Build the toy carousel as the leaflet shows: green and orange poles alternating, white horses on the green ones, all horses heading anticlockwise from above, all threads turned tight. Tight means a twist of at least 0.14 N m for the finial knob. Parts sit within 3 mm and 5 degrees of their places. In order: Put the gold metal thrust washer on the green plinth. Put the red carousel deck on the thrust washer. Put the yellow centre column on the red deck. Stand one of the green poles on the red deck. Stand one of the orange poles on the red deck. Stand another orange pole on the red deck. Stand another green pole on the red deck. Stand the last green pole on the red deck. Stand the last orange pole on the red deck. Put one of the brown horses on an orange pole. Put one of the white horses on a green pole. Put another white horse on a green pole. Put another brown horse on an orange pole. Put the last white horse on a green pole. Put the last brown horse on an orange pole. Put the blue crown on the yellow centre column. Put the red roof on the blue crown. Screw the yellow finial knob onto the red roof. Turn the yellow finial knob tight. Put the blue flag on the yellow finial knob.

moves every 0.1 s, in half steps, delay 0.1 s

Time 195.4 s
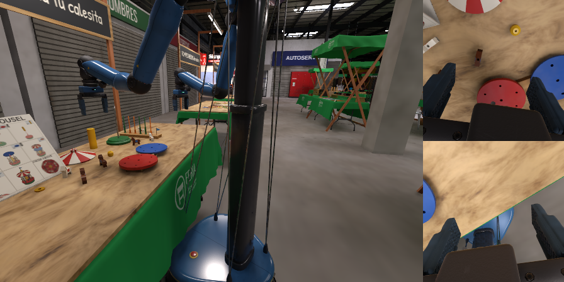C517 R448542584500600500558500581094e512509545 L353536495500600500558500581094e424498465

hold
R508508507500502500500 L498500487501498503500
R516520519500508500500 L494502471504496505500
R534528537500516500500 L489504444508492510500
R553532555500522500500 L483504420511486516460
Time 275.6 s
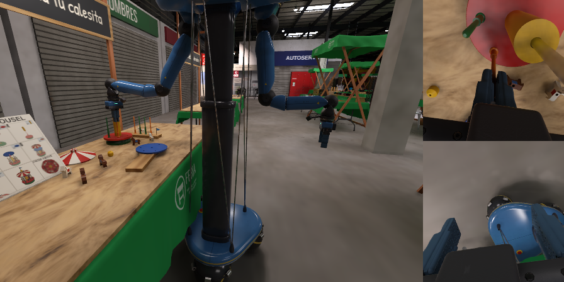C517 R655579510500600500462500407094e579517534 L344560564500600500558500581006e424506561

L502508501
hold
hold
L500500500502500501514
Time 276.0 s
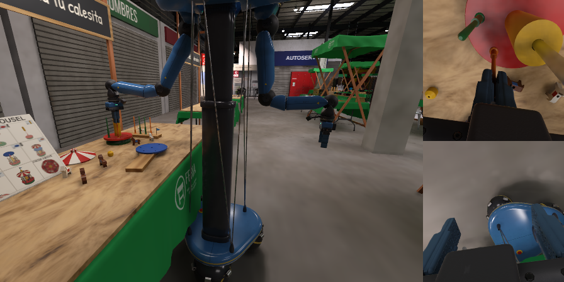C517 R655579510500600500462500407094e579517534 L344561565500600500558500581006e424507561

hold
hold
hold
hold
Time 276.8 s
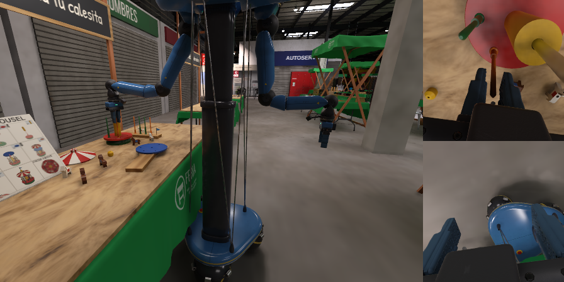C517 R655579510500600500462500407094e579517534 L344559565499600500558500581020e424507561

L502444501
L506442506499502497510
L516452528499506497500
L526468553500510500500
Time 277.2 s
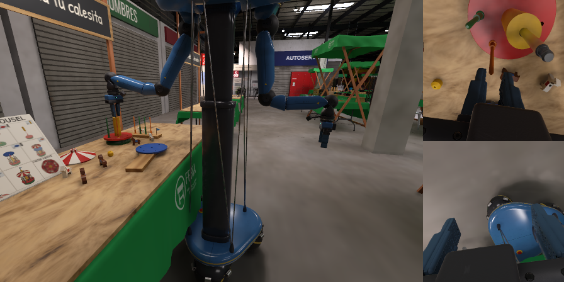C517 R655579510500600500462500407094e579517534 L346548567500600500560500580020e423506562

L529486580500514500500
L522498602500516500500
L511504614500518500500
L499506614501518498500
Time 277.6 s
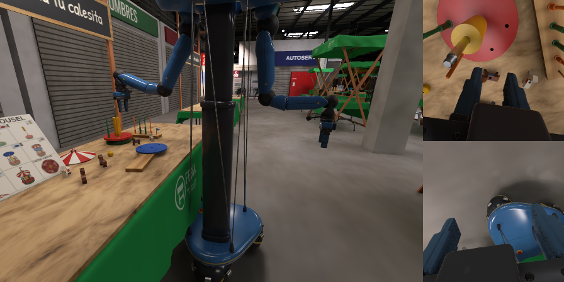C517 R655579510500600500462500407094e579517534 L350546588499600500569501572030e425507569

L495510614501516498500
L497516610502514501500
L501524599502510501500
L505530585500506500500
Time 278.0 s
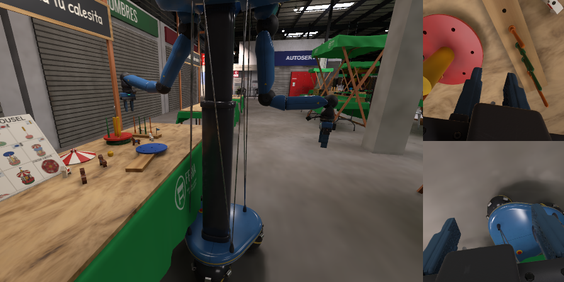C517 R655579510500600500462500407094e579517534 L349549610500600500576500565030e422503577

L506532555
L503532525
L500520507
L500506500
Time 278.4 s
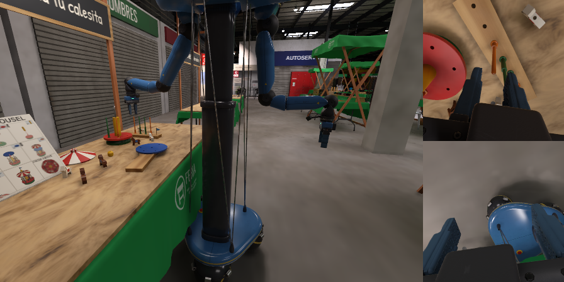C517 R655579510500600500462500407094e579517534 L350556620500600500577500564030e420501583

hold
hold
L500512500
L500526500502502501500
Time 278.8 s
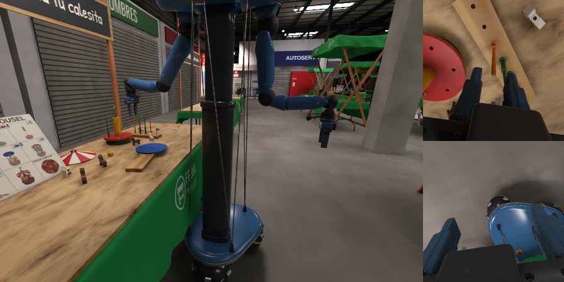C517 R655579510500600500462500407094e579517534 L350557620500600500577500564030e421501583

L501532498
L501532498
L500528500
L500524500
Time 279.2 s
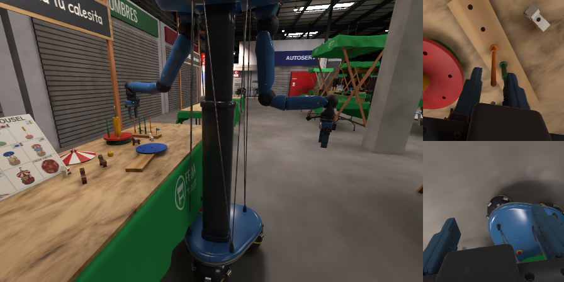C517 R655579510500600500462500407094e579517534 L350564620500600501578500563030e421501583

L500520500
L502516501
L500508500
hold
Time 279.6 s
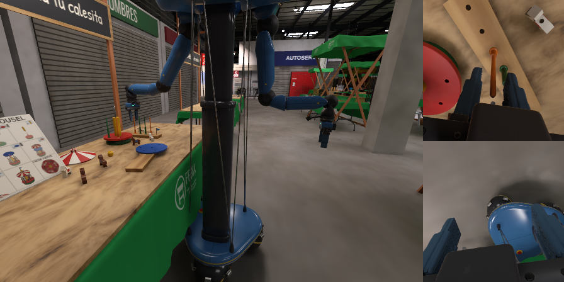C517 R655579510500600500462500407094e579517534 L350568620500600501578500563030e421501583

hold
L500498500500500500470
hold
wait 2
L500500500
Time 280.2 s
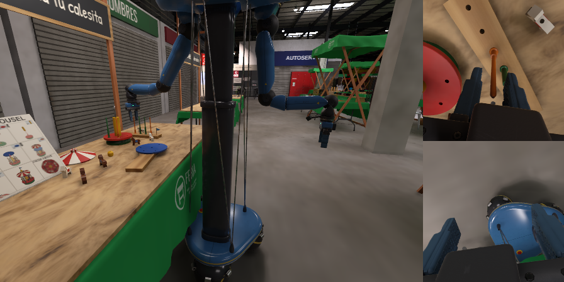C517 R655579510500600500462500407094e579517534 L350568620500600501578500563016e421501583

hold
hold
hold
L500498500
L500484500
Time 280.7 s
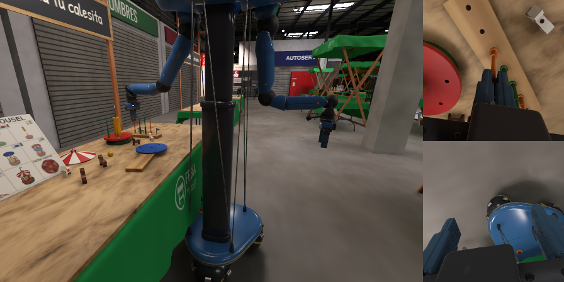C517 R655579510500600500462500407094e579517534 L350568620500600501578500563006e421501583

L499466497
L495454490500498500500
L485452479500494500500
L464454455500488500500
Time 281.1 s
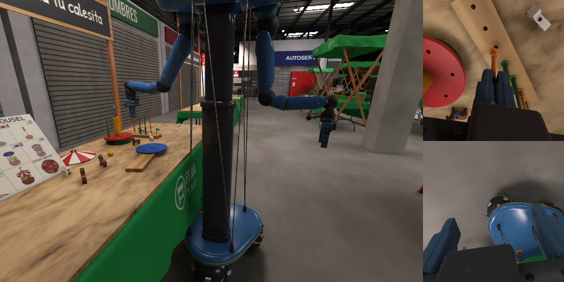C517 R655579510500600500462500407094e579517534 L349559618499600501576500565006e420501582

L444458434500484500500
L434468423499480497500
L427474419498478499500
L430478415500480500500
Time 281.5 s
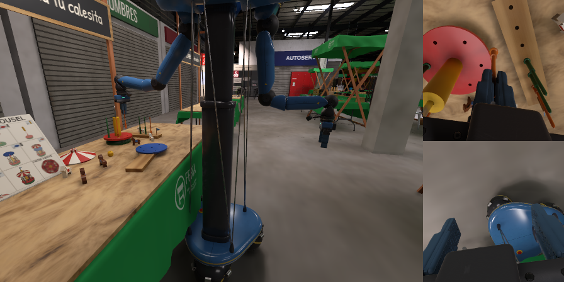C517 R655579510500600500462500407094e579517534 L337552604500600501568499574006e414498578

L432484415500484500500
L441492420499488502500
L451498431499492502500
L466510452
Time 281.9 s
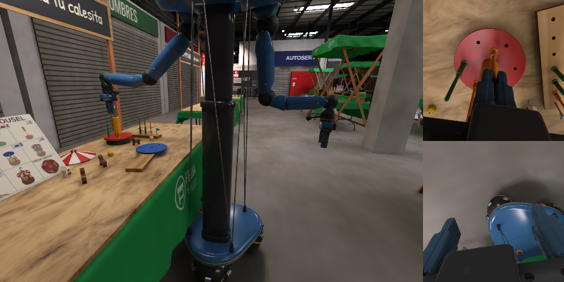C517 R655579510500600500462500407094e579517534 L322550584500600501559499581006e401488570

L481518474
L492514490
hold
hold
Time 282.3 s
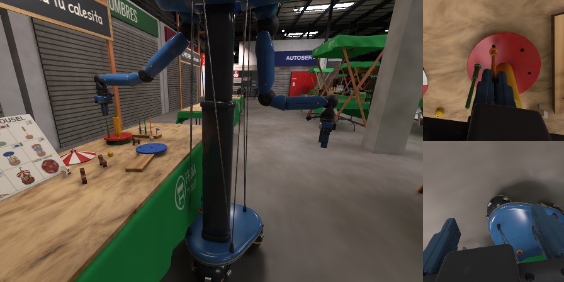C517 R655579510500600500462500407094e579517534 L319552580500600501558500581006e398486569

hold
L503510499
L503520499
L502522501
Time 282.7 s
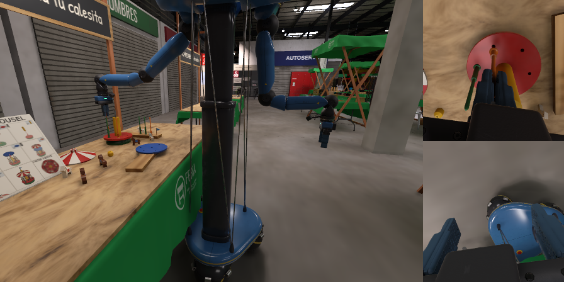C517 R655579510500600500462500407094e579517534 L320554580500600500558500581006e398486569

L500518500
L500514500
L500512500
L500512500
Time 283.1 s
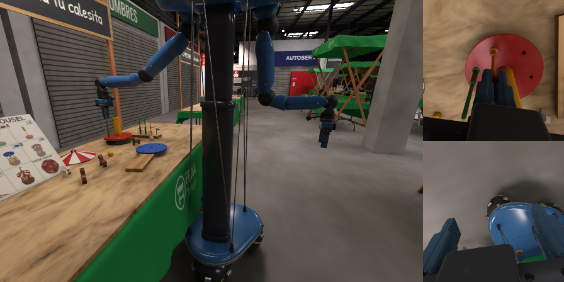C517 R655579510500600500462500407094e579517534 L320558580500600500558500581006e398485569

L500512500
L500514500
L502514501
L502510501
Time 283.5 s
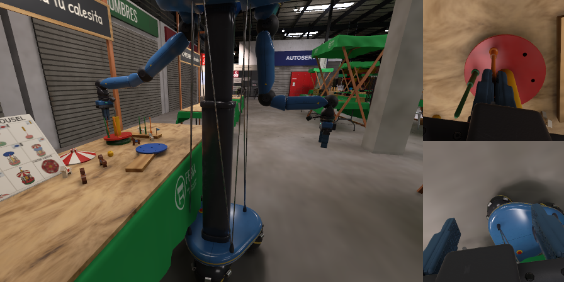C517 R655579510500600500462500407094e579517534 L320561580500600500558500581006e397484569

L500502500
hold
hold
hold
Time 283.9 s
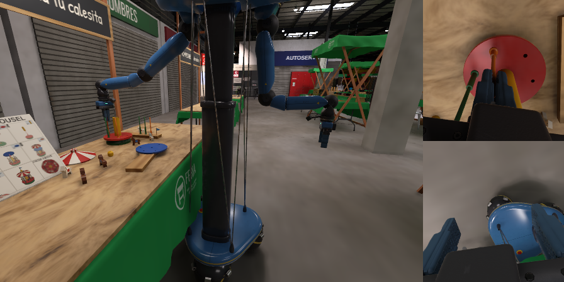C517 R655579510500600500462500407094e579517534 L320561580500600500558500581006e397484569

hold
hold
hold
hold
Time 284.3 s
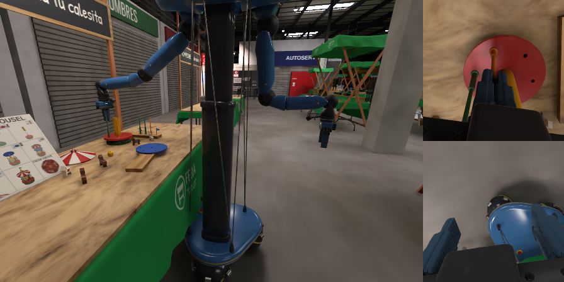C517 R655579510500600500462500407094e579517534 L320561580500600501558500581006e397484569

hold
hold
hold
hold
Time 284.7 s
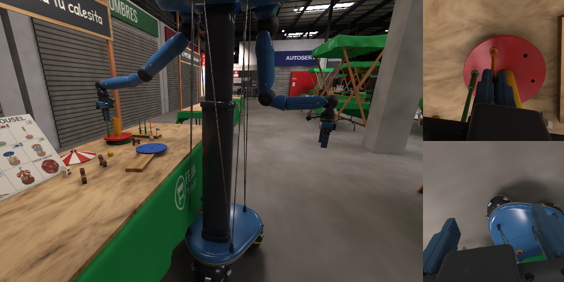C517 R655579510500600500462500407094e579517534 L320561580500600501558500581006e397484569

hold
hold
hold
hold
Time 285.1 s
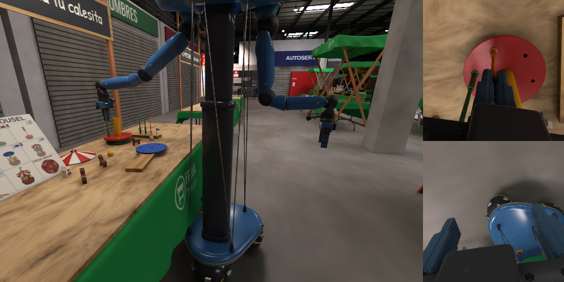C517 R655579510500600500462500407094e579517534 L320561580500600500558500581006e397484569

hold
hold
L500500500498500499514
hold
hold
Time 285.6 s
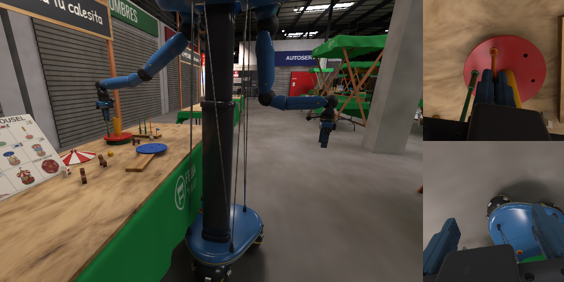C517 R655579510500600500462500407094e579517534 L320561580500600500558500581006e397484569

hold
hold
hold
hold
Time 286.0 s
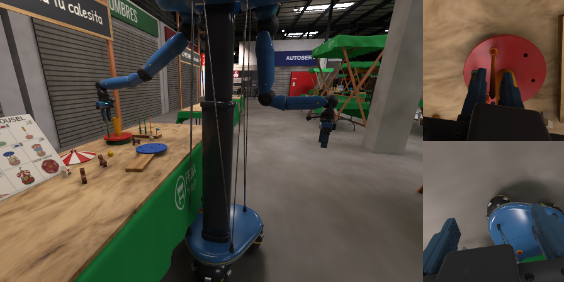C517 R655579510500600500462500407094e579517534 L320561580500600500558500581020e397484569

L500484500
L500464500
L500454500
L502452501
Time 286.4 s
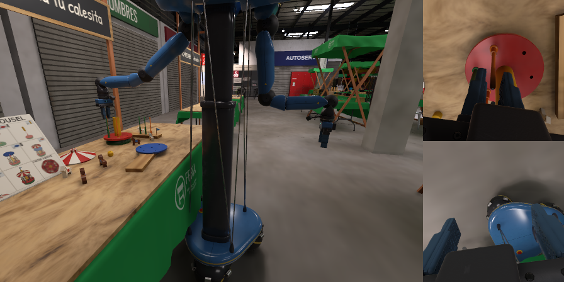C517 R655579510500600500462500407094e579517534 L320556580500600500558500581020e398485569

L516460512
L532472529500500500510
L553486548
L572496567
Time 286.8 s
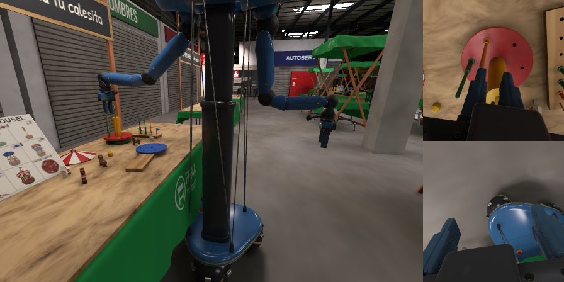C517 R655579510500600500462500407094e579517534 L326548586500600500558500581020e405492571

L584506574
L584512574
L584516574
L582516573
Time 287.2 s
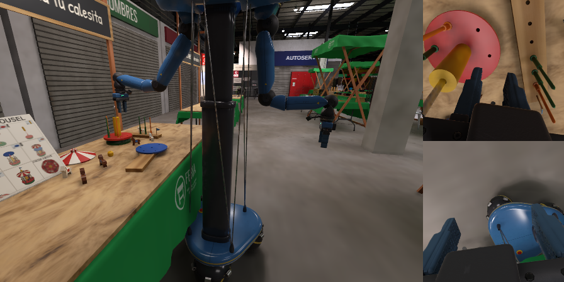C517 R655579510500600500462500407094e579517534 L344550603499600500558501581030e419502576

L576516567
L571516561
L554518546
L532524529
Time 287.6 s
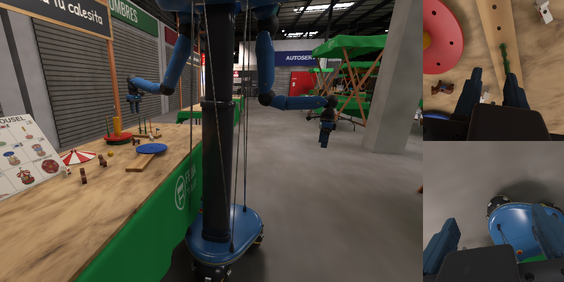C517 R655579510500600500462500407094e579517534 L359554616500600499558501581030e429507579

L513520513
hold
hold
hold
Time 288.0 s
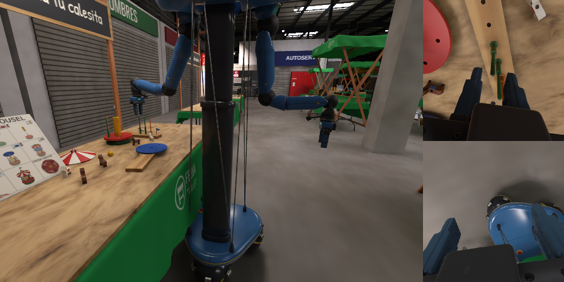C517 R655579510500600500462500407094e579517534 L361557618500600500558500581030e430507579

hold
hold
L500512500
L500526500
L501532498
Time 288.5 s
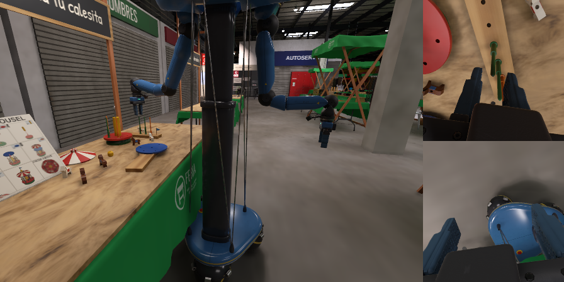C517 R655579510500600500462500407094e579517534 L361558618500600500558500581030e430507579

L501532498
L500528500
L500524500
L500520500
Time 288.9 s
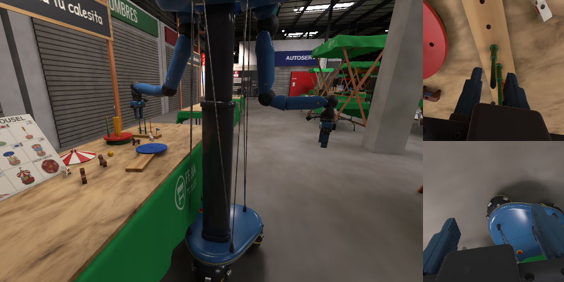C517 R655579510500600500462500407094e579517534 L361565618500600500558500581030e431507579

L500516500
L500508500
hold
hold
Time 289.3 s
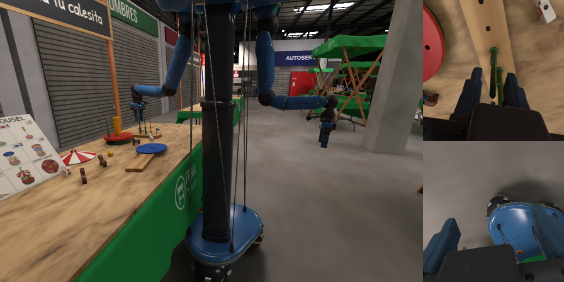C517 R655579510500600500462500407094e579517534 L361568618500600500558500581030e431507579

L500500500502500501470
hold
hold
hold
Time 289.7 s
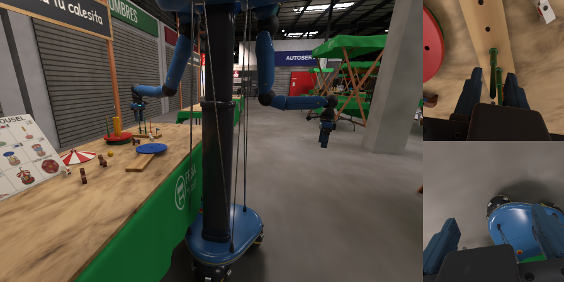C517 R655579510500600500462500407094e579517534 L361568618499600501558500581030e431508578

hold
hold
hold
hold
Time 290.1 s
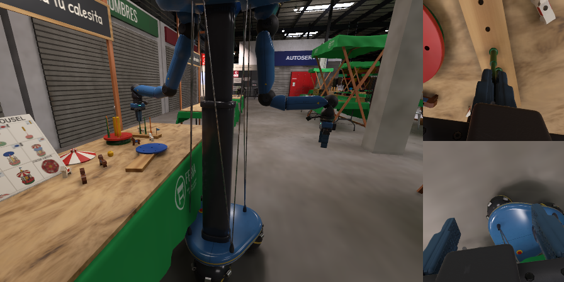C517 R655579510500600500462500407094e579517534 L361568618500600500558500581006e431508578

L500492500
L500478500
L497464498
L492458493
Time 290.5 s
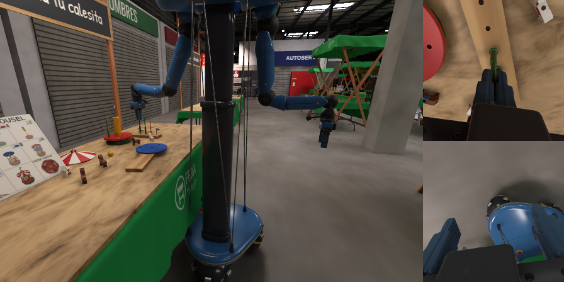C517 R655579510500600500462500407094e579517534 L361564618499600501558500581006e431508578

L478456482
L459456468
L441460455
L429466448
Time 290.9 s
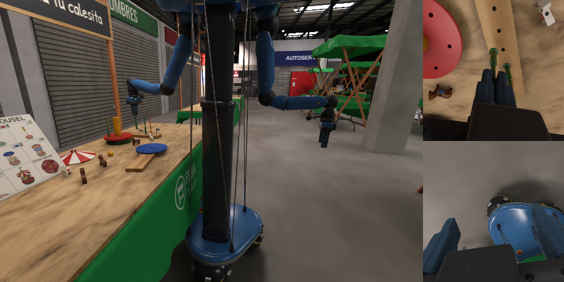C517 R655579510500600500462500407094e579517534 L353554611500600501558500581006e425505578

L423472446
L421478445
L426486448
L435494456
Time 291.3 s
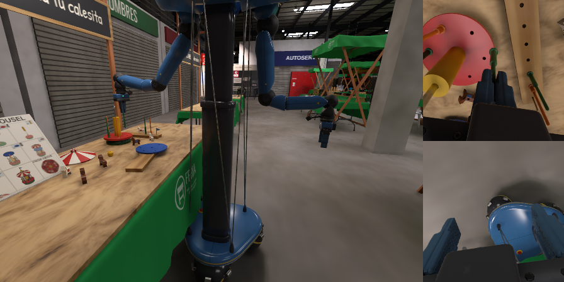C517 R655579510500600500462500407094e579517534 L336550599500600501558499581006e412497575

L453504469
L472514481
L486514492
L497508498
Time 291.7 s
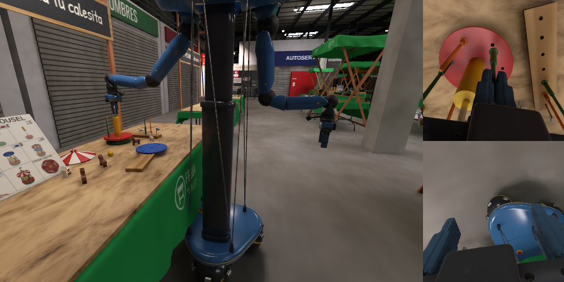C517 R655579510500600500462500407094e579517534 L329552594500600501558500581006e406493574

hold
hold
L500498500
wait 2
L497498501
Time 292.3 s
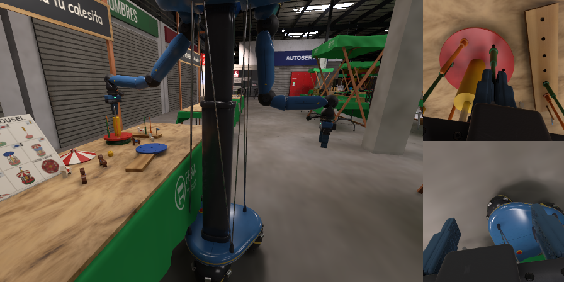C517 R655579510500600500462500407094e579517534 L329552594500600500558500581006e406493574

hold
hold
hold
L500510500498500499500
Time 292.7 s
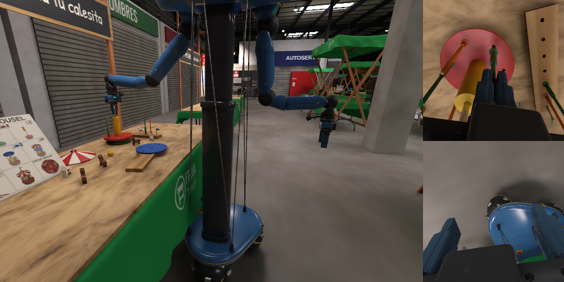C517 R655579510500600500462500407094e579517534 L328552594500600500558500581006e406493574

L502520501
L502522501
L501520498
L500516500
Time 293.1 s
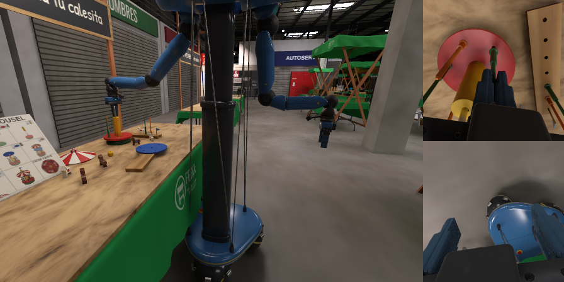C517 R655579510500600500462500407094e579517534 L328557594500600500558500581006e406492574

L500512500
L500512500
L501514498
L500514500
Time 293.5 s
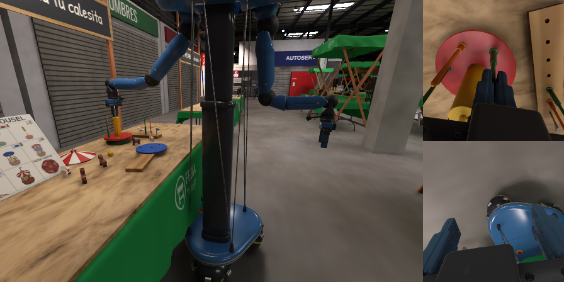C517 R655579510500600500462500407094e579517534 L329560594500600500558500581006e405492574

L500512500
L500506500
hold
hold
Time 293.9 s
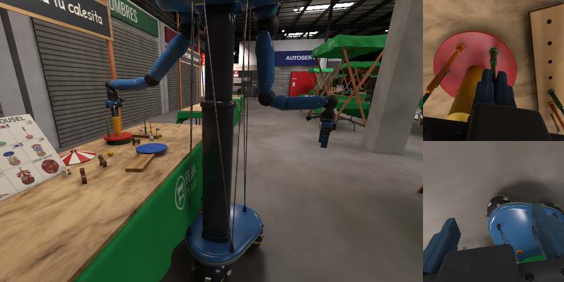C517 R655579510500600500462500407094e579517534 L328561594500600500558500581006e405492575

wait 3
L501500498
hold
hold
L502500501500500500514
hold
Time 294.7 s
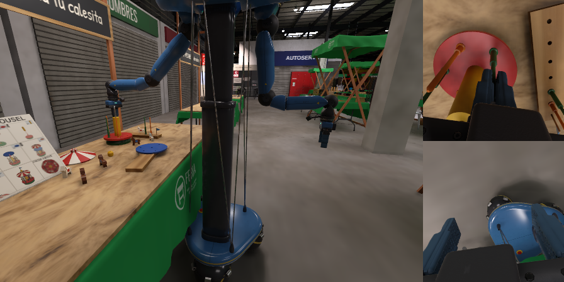C517 R655579510500600500462500407094e579517534 L329561594500600500558500581006e405492574

L500500500
hold
hold
hold
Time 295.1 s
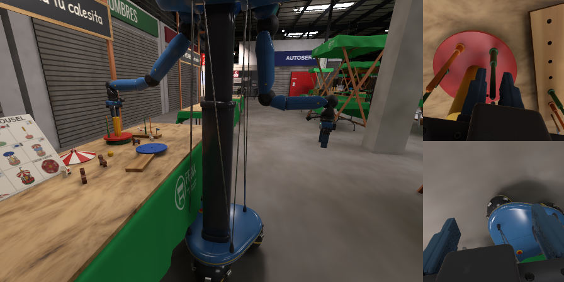C517 R655579510500600500462500407094e579517534 L329561594500600500558500581020e405492574

L500496500
L500480500
L500464500
L502452501
L505446503
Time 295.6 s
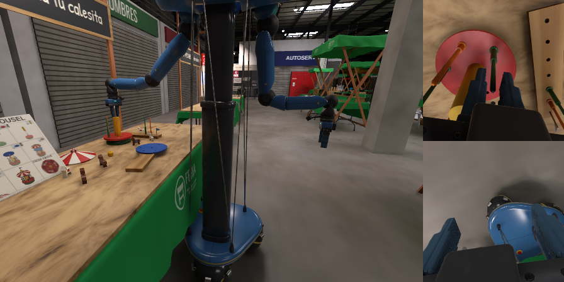C517 R655579510500600500462500407094e579517534 L329556594500600500558500581020e406493574

L517456510
L534474521499500497510
L558492535
L576502544
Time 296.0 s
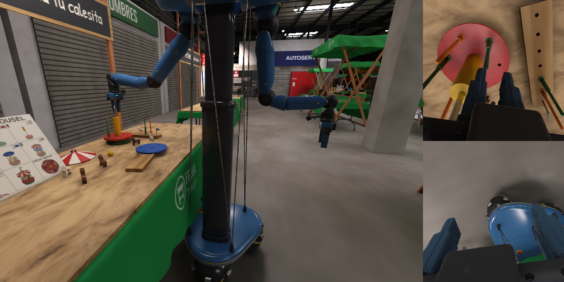C517 R655579510500600500462500407094e579517534 L333548597500600500558500581020e409495575

L588510548500500500500
L592512549
L597512544
L595512541
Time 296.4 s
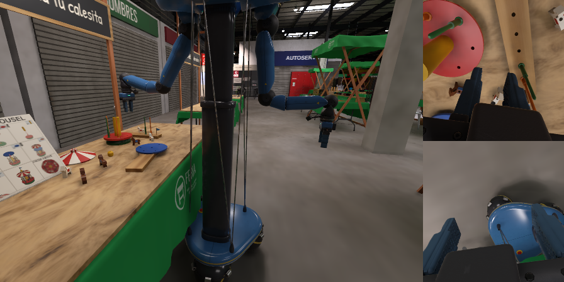C517 R655579510500600500462500407094e579517534 L353550608500600500558500581030e427506577

L584514532
L567518524
L544526517
L523528509
